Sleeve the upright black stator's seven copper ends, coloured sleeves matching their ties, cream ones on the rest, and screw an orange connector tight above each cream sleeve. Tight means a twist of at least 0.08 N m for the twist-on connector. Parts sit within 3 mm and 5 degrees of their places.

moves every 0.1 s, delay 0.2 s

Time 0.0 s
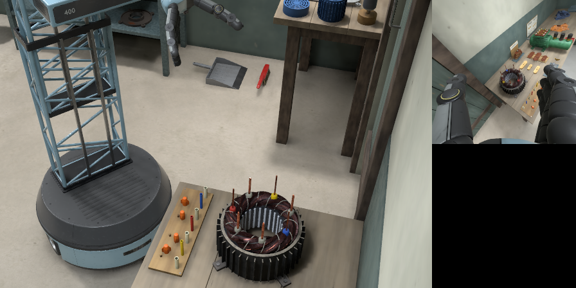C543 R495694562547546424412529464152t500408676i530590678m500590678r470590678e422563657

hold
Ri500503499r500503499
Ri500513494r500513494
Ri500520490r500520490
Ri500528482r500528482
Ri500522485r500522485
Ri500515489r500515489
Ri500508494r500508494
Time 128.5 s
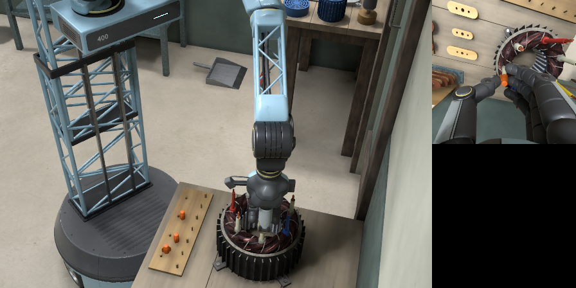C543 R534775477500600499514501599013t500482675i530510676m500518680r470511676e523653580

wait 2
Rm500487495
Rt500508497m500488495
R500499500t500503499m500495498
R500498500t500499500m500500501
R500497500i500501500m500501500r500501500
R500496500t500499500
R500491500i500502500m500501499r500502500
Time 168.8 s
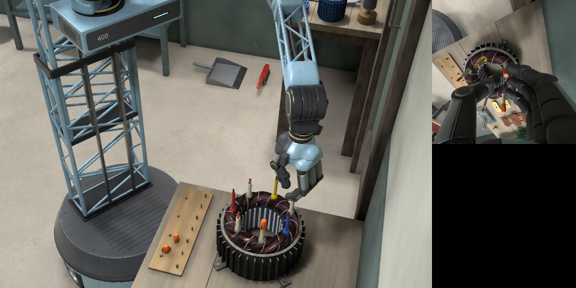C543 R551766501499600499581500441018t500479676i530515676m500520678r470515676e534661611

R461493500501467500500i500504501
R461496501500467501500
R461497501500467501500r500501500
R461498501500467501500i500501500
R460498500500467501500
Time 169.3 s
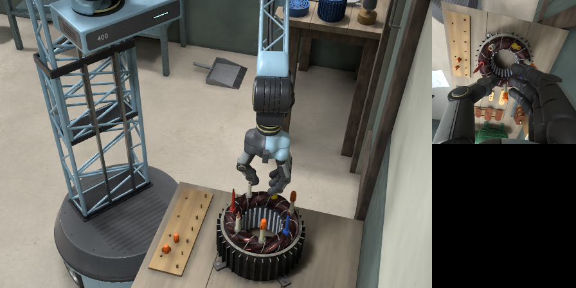C543 R531762502500600499600500497024t500475676i530522678m500523678r470522678e530645608

R461499500501467501500
R461500500501467501500
R461502500500468500500e480467477
R460504500500468500500e472458470
R460506500500467500500e466457464
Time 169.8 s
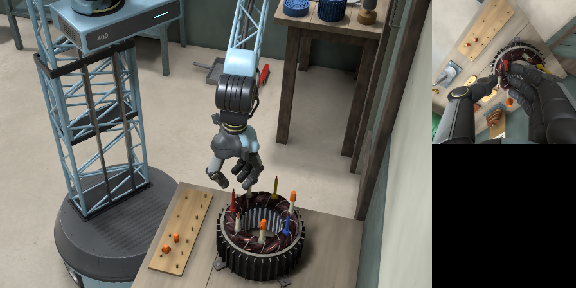C543 R510763502500600499584500554024t500475676i530523678m500523678r470523678e524633600

R461510500500466501500e463462461
R464514501500466501500e468473464
R466518500500466501500
R468524501500466500500
R471528500500466500500
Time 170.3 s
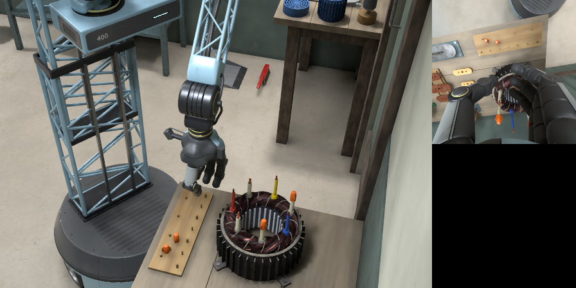C543 R489770502500600499532500595024t500475676i530523678m500523678r470523678e507616581

R475532500500466500500
R478535500500465501500
R482539501500463501500
R486541500500462500500
R489542500500463500500
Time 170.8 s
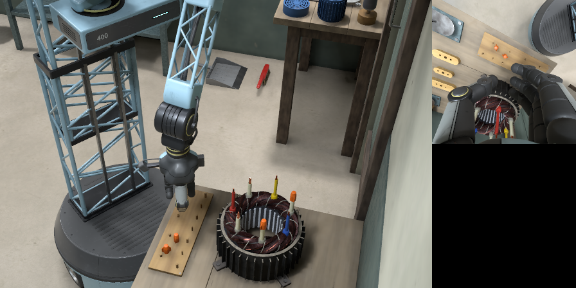C543 R477788502500600500468500595024t500475676i530523678m500523678r470523678e497620562

R493540500500465500500
R497537501500471500500
R498531500500480500500
R499525500500489499500
R500519500499495499500
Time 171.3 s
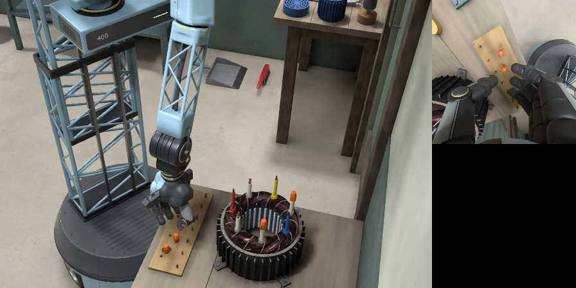C543 R474808502499600500426499567024t500475676i530523678m500523678r470523678e488631546

R499513500499499500500
R500506500
R500502500
hold
hold
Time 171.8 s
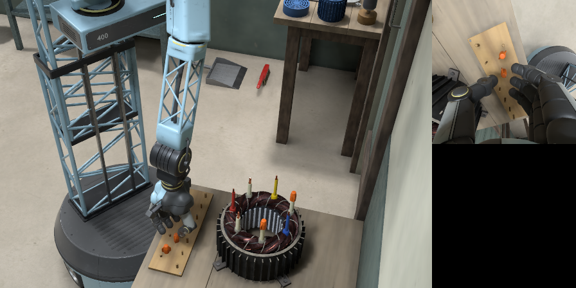C543 R474813502500600500424500565024t500475676i530523678m500523678r470523678e486635542

hold
R500505500
R500511500
R500516500
R501516500t500502500i500499500m500497500r500498500
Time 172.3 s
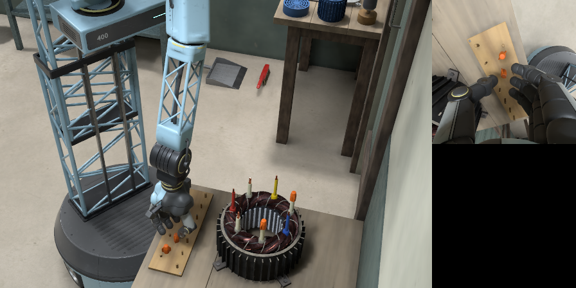C543 R474815502500600500424500566024t500475676i530523678m500523678r470523678e486637541

R501513501500500499500t500505500i500495500m500494500r500495500
R500508500r500495500
R499503499t500505500i500495500m500494500r500495500
Rt500505500i500495500m500495500r500495500
Rt500505500i500495500r500496500
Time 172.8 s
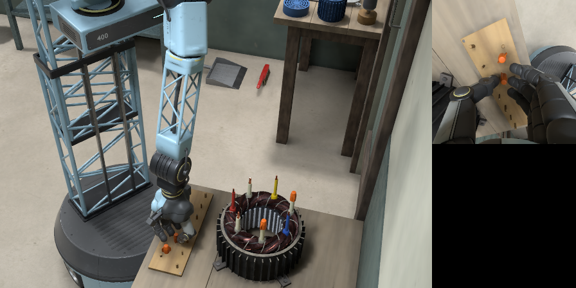C543 R474821502500600500424500566013t500480676i530518678m500517679r470517678e484641537

Rt500502499i500499500m500498499r500499500
Rt500504498i500500499m500497498r500499499
Rt500506497i500499499m500495498r500498499
R500499500i500499499m500495498
R500492500t500507498i500498499m500493498r500497499
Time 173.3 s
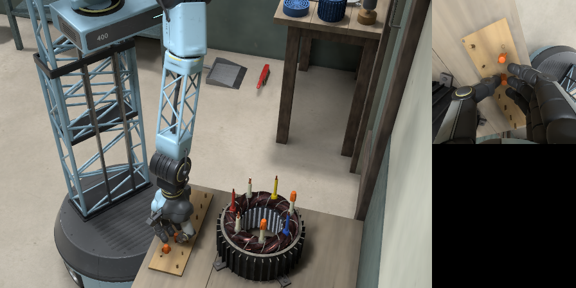C543 R474821502500600500424500566011t500483675i530515677m500516679r470514677e484641537

R500482500500498500500t500506498
R500472500500489500500
R500465500500479501500i500499500m500492497
R500455499500470501500
R502449500501463500500m500491497
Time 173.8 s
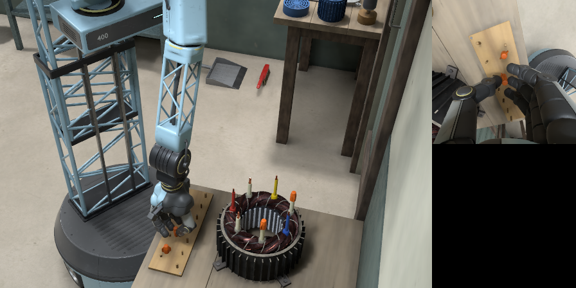C543 R474810502500600500415501553010t500484675i530513676m500517679r470512677e484632541

R504446499501460500500
R505447498500459501500
R509447496500459501500
R513448496501459501500
R518451493501460501500e504474531
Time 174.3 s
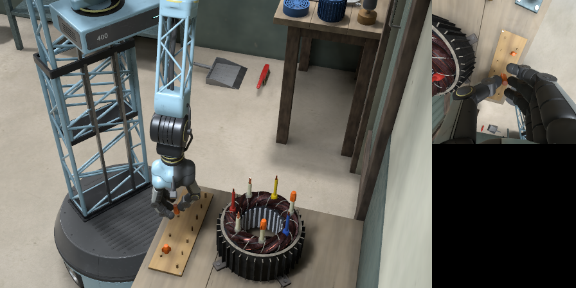C543 R477782501500600499401500485010t500484675i530513677m500517679r470512677e479609553

R525455490500460500500e512482531
R536465488500460500500e517492526
R543474485500460501500e516500516
R546488483500460501500e512508504
R547497481500461500500
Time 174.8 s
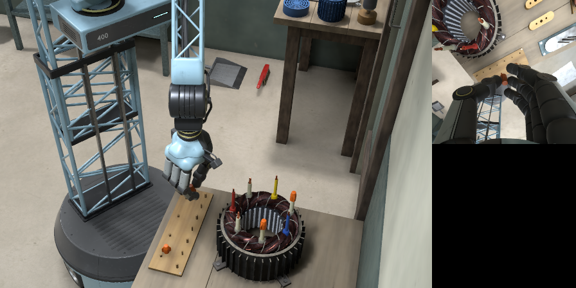C543 R494760495500600500443499418010t500484675i530513677m500517679r470512677e483601567

R543502483500465500500
R539503485500470500500
R532506489500476499500
R526508491500482499500
R515510494500490499500
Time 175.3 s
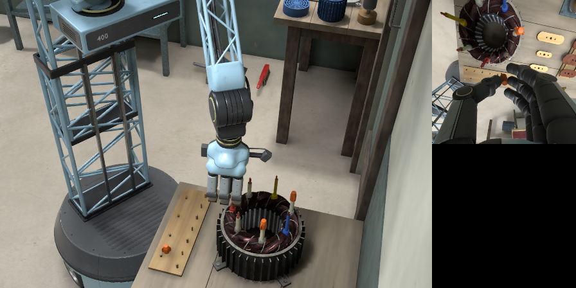C543 R514762488499600500493500400010t500484675i530513677m500517679r470512677e487608563

R508511498
R501509500
R500505500499500500500
hold
hold
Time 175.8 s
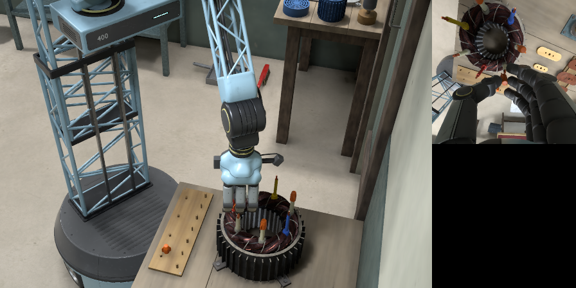C543 R518766486500600500502500400010t500484675i530513677m500517679r470512677e489612560

hold
R500501499t500504499m500490496
R501503498
R501505498
R501505499
R501505499
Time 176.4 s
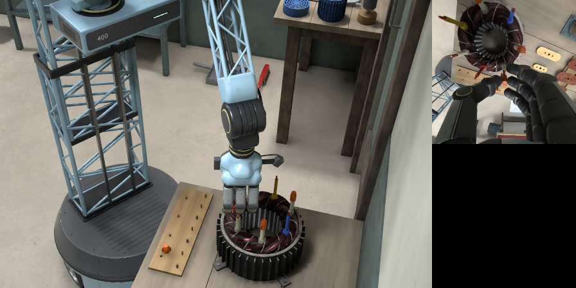C543 R518767486500600499502499400010t500483675i530513677m500516678r470512677e489613559

R500505500
R500506500
R500506500
R500506500
R500505501
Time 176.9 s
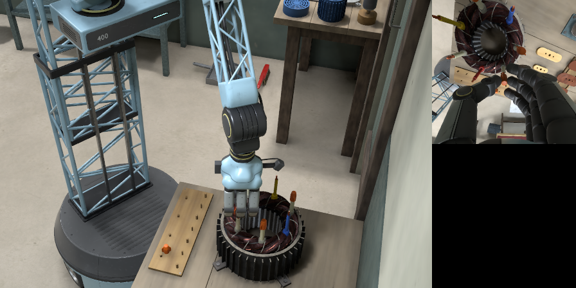C543 R519770486500600499502499400010t500483676i530513677m500516678r470512677e490615558

R500505500
R500505500
R500505500
R500499500t500507498m500493498
hold
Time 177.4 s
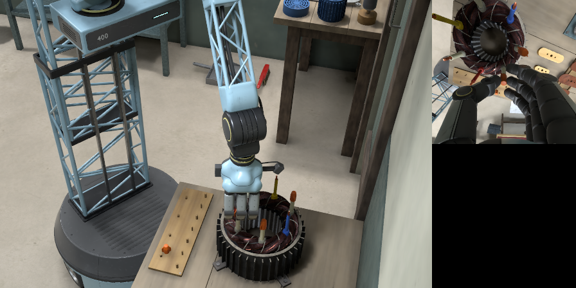C543 R519772486500600499502499400010t500482676i530513677m500515678r470512677e490617558

hold
hold
hold
hold
R499500499500517500500t500507497i500499500m500492497r500499500
R499501499500535499500t500508497i500498500
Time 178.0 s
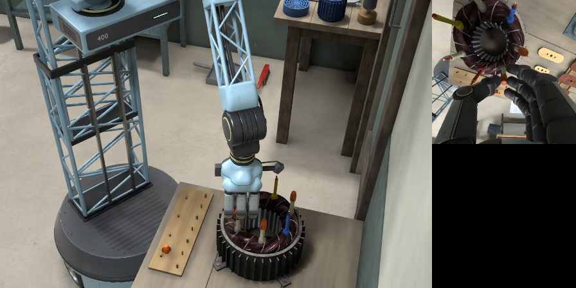C543 R519772486500600499500499400010t500482676i530513677m500515678r470512677e490616558

R500501499500546499500
R499501499500550500500i500499500
R499501499500551500500
R499500499500551500500t500507497
R499501499500551499500
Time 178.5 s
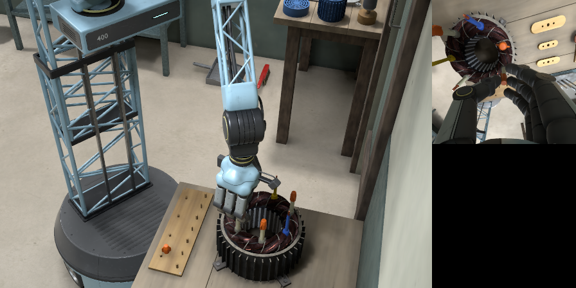C543 R518772486500600500424500435010t500483676i530511677m500515678r470511677e499620564

R499501500500550500500
R499500500499549500500
R499501500499548500500
R499500500500547500500e519516516
R499500500500547500500
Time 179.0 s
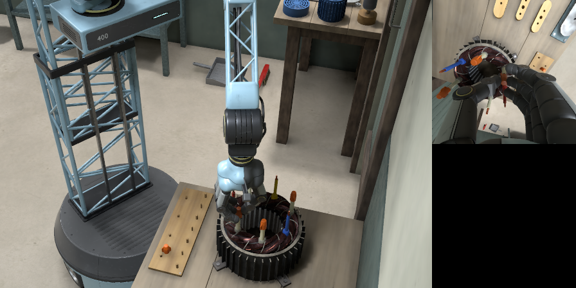C543 R518772485500600499401500511010t500483676i530511677m500515678r470511677e508626572

R500500500500547500500
R500500501500547499500e521524519
R500500501500546499500
R500501501500545500500t500506498m500493498e517523517
R500501501500544500500t500502499m500498499e515522515
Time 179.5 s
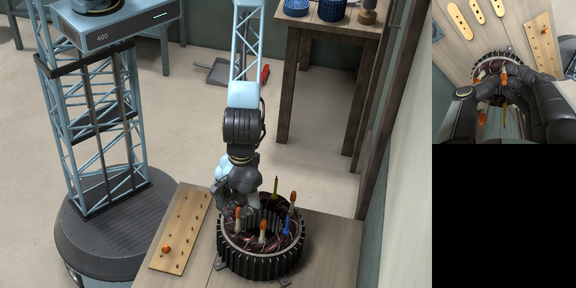C543 R518772486500600499443501582010t500483676i530511677m500516678r470511677e518637581

R500500501500544500500t500499500m500501500
R501500501500539500500i500501500r500501500
R500501501500530500500t500499500i500502500m500501500r500502500
R499499500500515500500t500499500m500501500
R499496500500497500500t500497500i500504500m500503500r500504500
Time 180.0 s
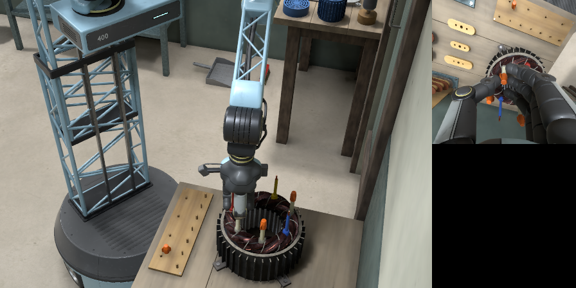C543 R518772486500600499514501599013t500481676i530512677m500517678r470512677e524645587

R500494500500481500500t500495500i500505500m500504500r500505500
R500496500500468500500r500505500
R500499500500460500500t500498500i500505501r500505501
R499500499500456500500r500504501
R500500499500455500500i500503501r500503501e488482488
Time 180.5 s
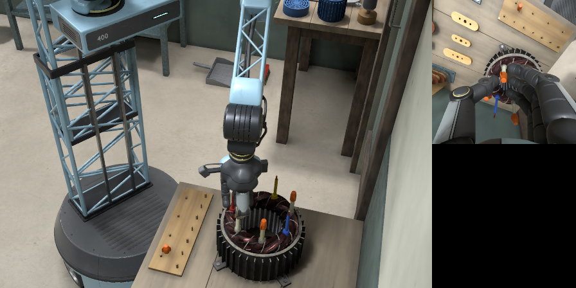C543 R518771486500600499467501594021t500477676i530518677m500521679r470518677e522641585

R500499499500455501500i500502501r500502501e483477484
R500499499500456501500
R500499500500456500500r500501500
R500500501500454500500r500501500
R500500500500453500500
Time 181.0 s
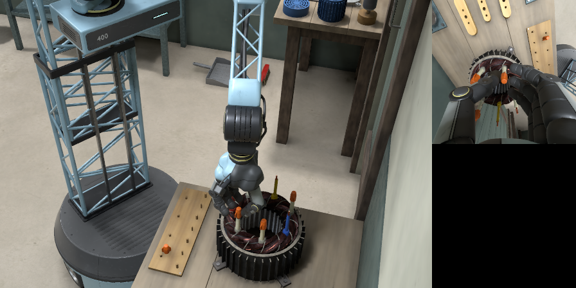C543 R518771486500600499412500548021t500477676i530520678m500521679r470520678e514631578

R500500499500454500500
R500500499500454501500
R501499501500453501500
R500499501500452500500
R499499500501451500500
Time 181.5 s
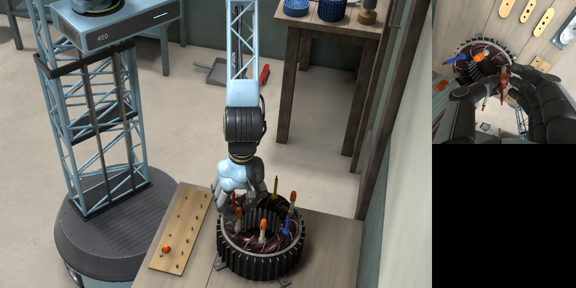C543 R518771486500600499406499465021t500477676i530520678m500521679r470521678e507625572

R499500499501450500500
R500501500500449500500
R500501500500449501500
R499502501500452501500t500502500i500498500m500497499r500498500
R500504500500464500500t500505500i500495500m500494499r500495500
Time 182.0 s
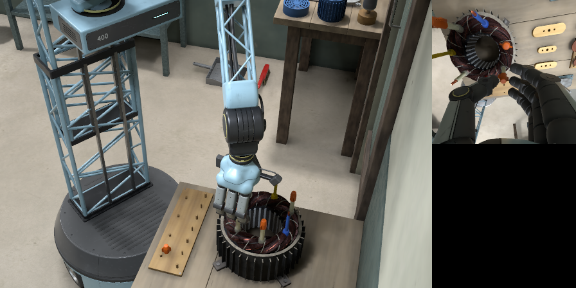C543 R518771486500600500471500404021t500477676i530520678m500521679r470521678e498619564

R500507500500477500500m500494500
R500505500500489500500t500505500i500495500m500495500r500495500
Rt500501500i500500499m500501500r500500499
Rt500504498i500499499m500499499r500499499
Rt500507497i500498499m500497498r500498499
